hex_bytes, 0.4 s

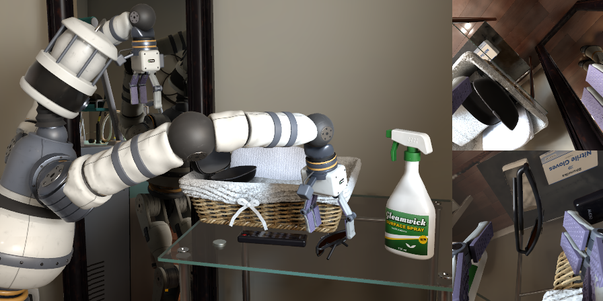R 215 422 1154, 17 97 19, -74 0 67, 80. L -214 185 1481, 0 100 0, -50 0 87, 120. Camera 1313, -1 21 98, 100 3 0

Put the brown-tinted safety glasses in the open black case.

7EC7FD92A80B7F57FE8077FF8018008008007FF000
